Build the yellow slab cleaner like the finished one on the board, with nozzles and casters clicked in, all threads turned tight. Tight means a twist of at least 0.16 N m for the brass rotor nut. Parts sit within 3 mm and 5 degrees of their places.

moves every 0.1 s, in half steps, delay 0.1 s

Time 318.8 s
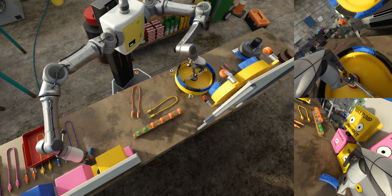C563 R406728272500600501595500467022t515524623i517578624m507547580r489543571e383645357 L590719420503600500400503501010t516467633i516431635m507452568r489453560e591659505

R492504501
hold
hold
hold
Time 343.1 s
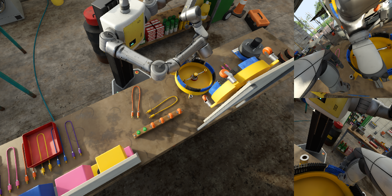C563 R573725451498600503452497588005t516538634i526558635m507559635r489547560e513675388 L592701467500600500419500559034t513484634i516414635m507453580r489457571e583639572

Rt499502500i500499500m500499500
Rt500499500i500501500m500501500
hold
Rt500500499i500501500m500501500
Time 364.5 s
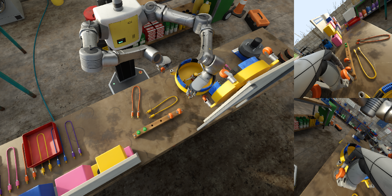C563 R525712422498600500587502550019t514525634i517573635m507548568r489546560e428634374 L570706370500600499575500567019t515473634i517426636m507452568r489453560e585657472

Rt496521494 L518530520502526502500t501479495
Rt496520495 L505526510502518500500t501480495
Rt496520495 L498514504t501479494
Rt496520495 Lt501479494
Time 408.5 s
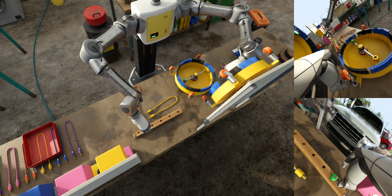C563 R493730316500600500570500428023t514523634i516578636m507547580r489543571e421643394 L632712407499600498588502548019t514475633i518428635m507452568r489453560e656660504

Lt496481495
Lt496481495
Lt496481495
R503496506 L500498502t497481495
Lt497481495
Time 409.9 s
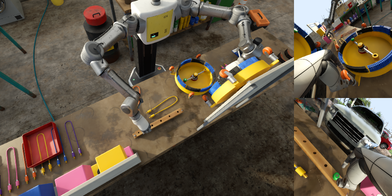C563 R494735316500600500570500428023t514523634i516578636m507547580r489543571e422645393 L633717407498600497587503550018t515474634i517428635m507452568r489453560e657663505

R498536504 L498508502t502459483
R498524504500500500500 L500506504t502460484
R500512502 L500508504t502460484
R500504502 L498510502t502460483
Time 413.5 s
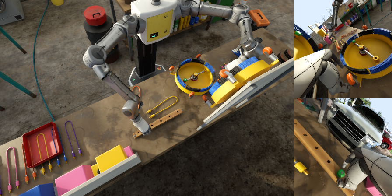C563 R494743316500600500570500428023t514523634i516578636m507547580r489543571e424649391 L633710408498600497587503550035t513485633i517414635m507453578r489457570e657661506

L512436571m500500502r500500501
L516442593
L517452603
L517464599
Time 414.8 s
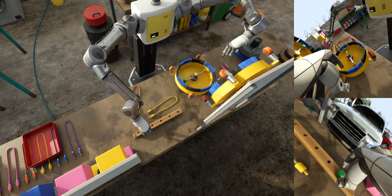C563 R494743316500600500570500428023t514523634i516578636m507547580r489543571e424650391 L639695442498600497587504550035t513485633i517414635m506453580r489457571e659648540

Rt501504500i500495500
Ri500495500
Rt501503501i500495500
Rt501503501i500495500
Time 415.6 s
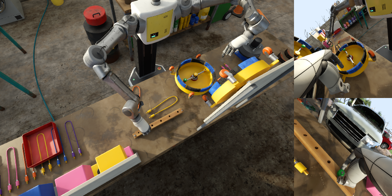C563 R494743316500600500570500428012t515529635i516567636m507547580r489543571e425650391 L639695442498600497587504550035t513485633i517414635m506453580r489457571e659648540

Rt501512496i502489496m500500498r500500498
Rt502520494i503483493m500500496r500500497
Rt502523493i503481493r500500497
R500496504t502521494m500500497r500500497
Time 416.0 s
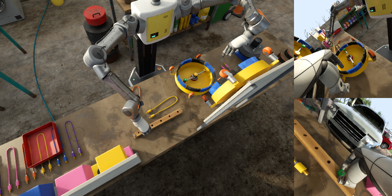C563 R494743316500600500570500428010t515531634i517566635m507547577r489543569e425650391 L639695442498600497587504550035t513485633i517414635m506453580r489457571e659648540

R500492504t502521494m500500497r500500497
R500488502t502520494i504480493m500500497r500500497
R500482502t502520494m500500497r500501497
R500476504t501520494m500500497r500501497
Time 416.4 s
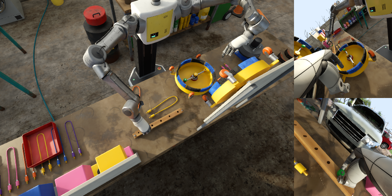C563 R494742316500600500570500428009t515531634i518566636m507547574r489543565e424649392 L639695442498600497587504550035t513485633i517414635m506453580r489457571e659648540

R503470506t502520494m500500497r500501497
R509466513t502520494m500500497r500501497
R521460526t502520494m500500497
R539454544t502520494m500501498r500501499
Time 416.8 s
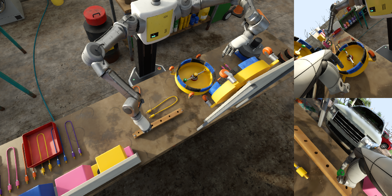C563 R496736317500600500570500428009t515531634i519566636m507547570r489545561e423646393 L639695442498600497587504550035t513485633i517414635m506453580r489457571e659648540

R557452560t502520494m500501498r500502499
R570454573t502520494
R577456582t502520494e516480498
R582460586t502520494e525482493
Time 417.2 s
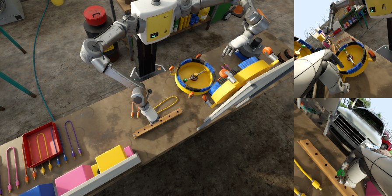C563 R509726330500600500570500428010t515531634i519566636m507548568r489547560e422643394 L639695442498600497587504550035t513485633i517414635m506453580r489457571e659648540

R584464587e535488488
R584470587e541490485
R584472587e549490485
R586474589e559488483
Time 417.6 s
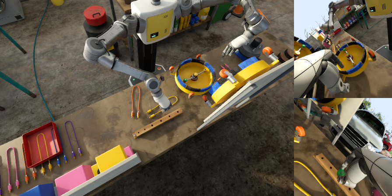C563 R527719348500600500570500428010t515531634i519566636m507548568r489547560e427639393 L639695442498600497587504550035t513485633i517414635m506453580r489457571e659648540

R584478589
R584478589
R584482587 L498498502
R586484589e591488486
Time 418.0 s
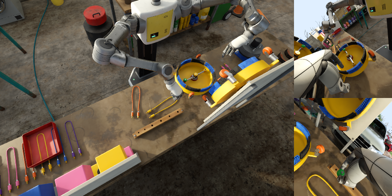C563 R546714367500600500570500428010t515531634i519566636m507548568r489547560e440637389 L639695442498600497587504550035t513485633i517414635m506453580r489457571e659649540

R586486589e598486491
R584488589e602490497
R582490588e605494503
R584490587e610494508
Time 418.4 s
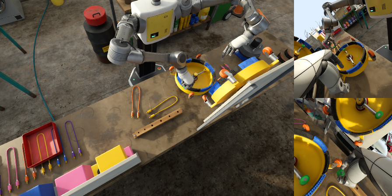C563 R565712386500600500570500428009t515531634i519566636m507548568r489547560e460634387 L639695442498600497587504550035t513485633i517414635m506453580r489457571e659648540

R584492587e610496514
R584496589e613498522
R584498589t505520494e612500528
R582500590e610504534
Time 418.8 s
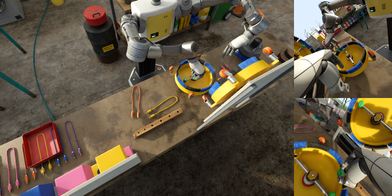C563 R584711404500600500570500428009t515531634i519566636m507548567r489547560e484633390 L639695442498600497587504550035t513485633i517414635m506453580r489457571e659648540

R582502590e607508541
R577504582t505520494e600510545
R571508575t505520494e592514546
R559510564t505520494e577516542
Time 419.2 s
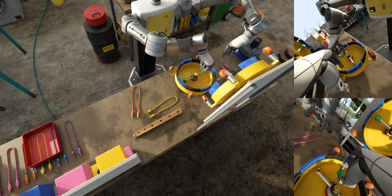C563 R603712422499600500570501428009t515531634i519566636m507548567r489547560e506633398 L639695442498600497587504550035t513485633i517414635m506453580r489457571e659648540

R548512551t506520494
R532516535t506520494
R517516522t506520494
R505510510t506520494
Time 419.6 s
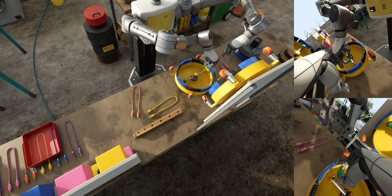C563 R612715432499600500570501428009t515531634i519566636m507548567r489547560e520636406 L639695442498600497587504550035t513485633i517414635m506453580r489457571e659648540

Rt506520494
Rt506520494
Rt506520494
Rt507520494
Rt507520494
R496498500t507520494
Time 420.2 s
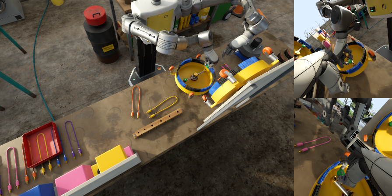C563 R613716433500600500570500428009t515531634i519566636m507548567r489547560e521637407 L639695442498600497587504550035t513485633i517414635m506453580r489457571e659648540

R492498503t507520494
Rt507520494
R494496501t507520494
Rt507520494
Rt507520494
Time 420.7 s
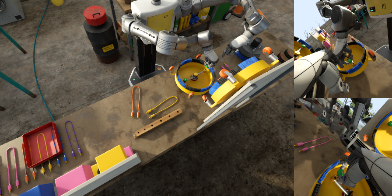C563 R612716433500600500570500428009t515531634i519566636m507548567r489547560e521637406 L639695442498600497587504550035t513485633i517414635m506453580r489457571e659648540

R498500502t508526491i502475489m500500501
R494510503496500500500t510539483i506463480r500499501
R492520503494500501500t510542479i508460477
R494524503t510543479i509460477
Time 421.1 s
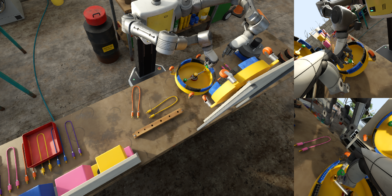C563 R612717433500600499570500428009t515532634i517565635m507548568r489547560e521638406 L639695442498600497587504550035t513485633i517414635m506453580r489457571e659648540

R496522502t510543479r500500499
R496516500t510542480i510459477m500500499
R496512500
R498510502
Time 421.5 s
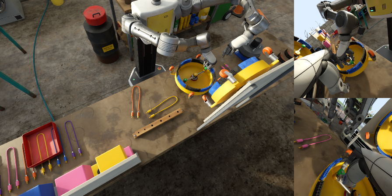C563 R612722433499600498570499428008t516533634i517566635m507548568r489546560e522641406 L639695442498600497587504550035t513485633i517414635m506453580r489457571e659648540

R498510502e507504505
R498512498
R500514496
R500516496
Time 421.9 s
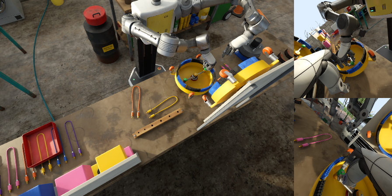C563 R612725433499600497570499428008t516533634i517566635m507548567r489546560e523642407 L639695442498600497587504550035t513485633i517414635m506453580r489457571e659649540

R498516496
R496512498
R496510498
hold
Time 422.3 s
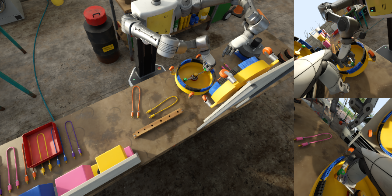C563 R612726433500600497570498428008t516533634i517566635m507548567r489546560e523644406 L639695442498600496587504550035t513485633i517414635m506453580r489457571e659648540

hold
hold
hold
R496498500500500500500i509458476
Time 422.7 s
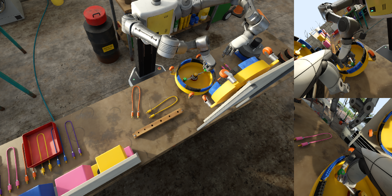C563 R612727432500600497570498428008t516533634i517566635m507548567r489546560e524644406 L639695442498600497587504550035t513485633i517414635m506453580r489457571e659649540

hold
hold
hold
hold
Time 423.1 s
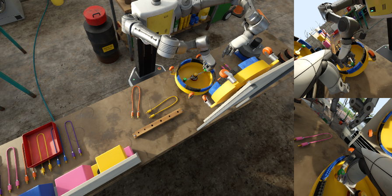C563 R612727432500600497570498428008t516533634i517566635m507548567r489546560e524644406 L639695442498600497587504550035t513485633i517414635m506453580r489457571e659648540

R496498500
hold
hold
hold
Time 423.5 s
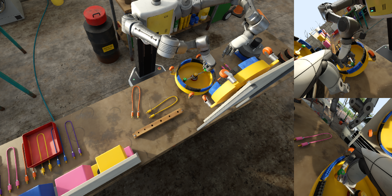C563 R612727432500600497570498428008t516533634i517566635m507548567r489546560e523644406 L639695442498600497587504550035t513485633i517414635m506453580r489457571e659648540

Rt506527490i505473488
Rt501505499i501495499
Rt500500499i500501500
Rt500500499
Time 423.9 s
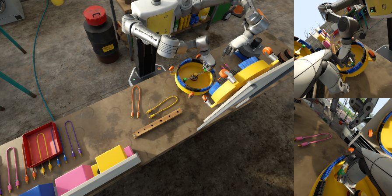C563 R612727432500600497570498428010t515531634i517566635m507548567r489546560e523644406 L639695442498600497587504550035t513485633i517414635m506453580r489457571e659648540

Ri500501500
Rt500501500i500501500
Rt500497500i500504500
R498498502t499494500i500508499m500500502r500498505
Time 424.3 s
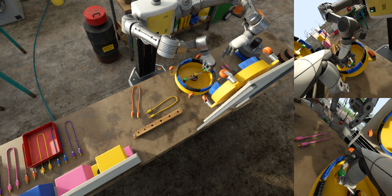C563 R612727432500600497570498428012t515530634i517568636m507548567r489546560e523644406 L639695442498600497587504550035t513485633i517414635m506453580r489457571e659648540

Rt499492500i500510500m500498508
Rt499492500i500511500m499499510r500500507
Rt499491500i500510500m499499508r500499506
Rt499492500i500508500m500501505r500499505
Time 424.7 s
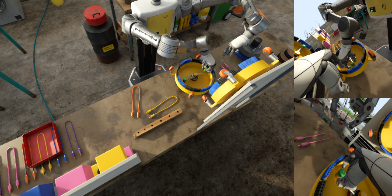C563 R612727432500600497570498428024t514522634i517579635m507546574r489544565e524644406 L639695442498600497587504550035t513485633i517414635m506453580r489457571e659648540

Rt499495500r500499503
Rm500500502r500500502
hold
hold
hold
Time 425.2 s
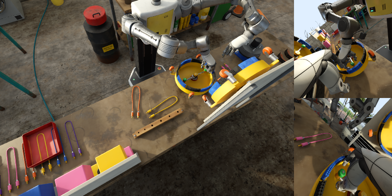C563 R612727432500600497570498428036t513514634i517587635m507547580r489544571e524644406 L639695442498600497587504550035t513485633i517414635m506453580r489457571e659648540

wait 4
R496496500
R494490501
R496480500
R498466500
R498452500
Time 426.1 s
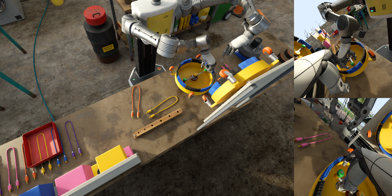C563 R612724432500600497570498428036t513514634i517587635m507547580r489544571e523643406 L639695442498600497587504550035t513485633i517414635m506453580r489457571e659648540

R494444503
R489440505e489458507
R477434509
R461424514
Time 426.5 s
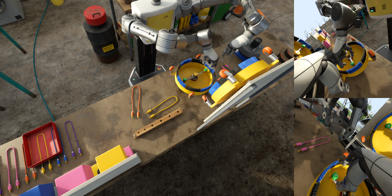C563 R611713433500600497570498428036t513514634i517587635m507547580r489544571e520635407 L639695442498600497587504550035t513485633i517414635m506453580r489457571e659649540

R446420520
R432424526500500502500
R425436528e454444501
R419446531
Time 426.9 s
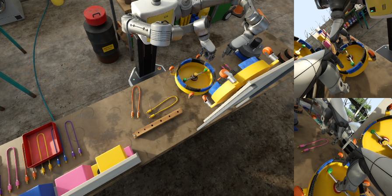C563 R599697437500600497570498428036t513514634i517587635m507547580r489544571e512624406 L639695442498600497587504550035t513485633i517414635m506453580r489457571e659649540

R421456531
R427468528
R438480523
R456498517
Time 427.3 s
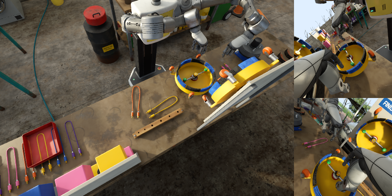C563 R584689444500600497570498428036t513514634i517587635m507547580r489544571e501614406 L639695442498600496587504550035t513485633i517414635m506453580r489457571e659649540

R473510511
R487508506
hold
hold
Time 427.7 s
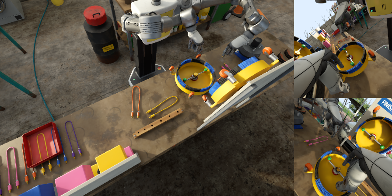C563 R579690446499600497570499428036t513514634i517587635m507547580r489544571e499613406 L639695442498600497587504550035t513485633i517414635m506453580r489457571e659649540

hold
hold
R498498500
hold
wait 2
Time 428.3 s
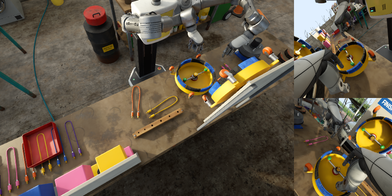C563 R579690445499600497570499428036t513514634i517587635m507547580r489544571e499613406 L639695442498600497587504550035t513485633i517414635m506453580r489457571e659649540

hold
hold
hold
hold
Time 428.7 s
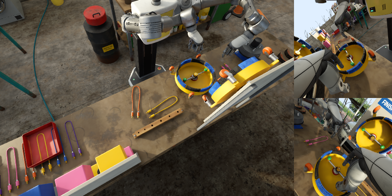C563 R579690446499600497570499428036t513514634i517587635m507547580r489544571e499613406 L639695442498600497587504550035t513485633i517414635m506453580r489457571e659649540

hold
hold
hold
hold
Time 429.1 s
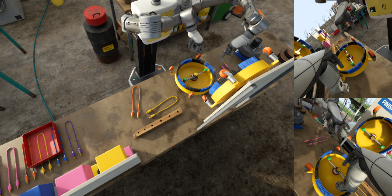C563 R579690446499600497570499428036t513514634i517587635m507547580r489544571e499613406 L639695442498600497587504550035t513485633i517414635m506453580r489457571e659649540

done
